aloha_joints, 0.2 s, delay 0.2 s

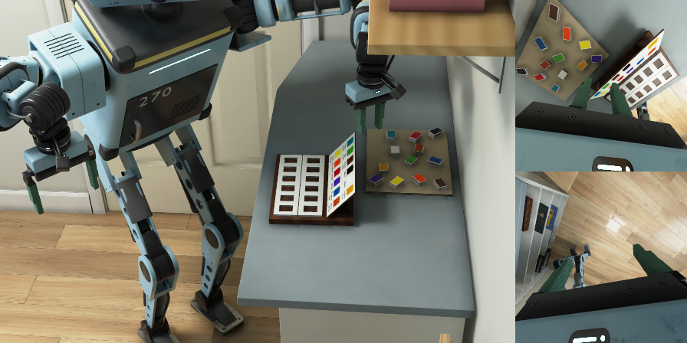R joints 15 118 25 107 118 -90 27, 420 -426 277, 0 0 -100, 0 -100 0, 110. L joints 134 50 -98 97 100 -92 35, 529 287 180, 0 0 -100, -21 -98 0, 34. Torso joints 386. Base. Camera 1687 -822 1286, -66 44 -61, 59 81 -5
[2.330, 0.878, -1.718, 1.701, 1.742, -1.606, 0.605, 0.31, 0.257, 2.052, 0.433, 1.876, 2.062, -1.574, 0.468, 1.00, 0.386, 0.000, 0.000, 0.000]

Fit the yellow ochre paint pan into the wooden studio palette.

[2.240, 0.983, -1.771, 1.740, 1.661, -1.499, 0.263, 0.31, 0.259, 2.052, 0.434, 1.875, 2.063, -1.575, 0.468, 1.00, 0.385, 0.000, 0.000, 0.000]
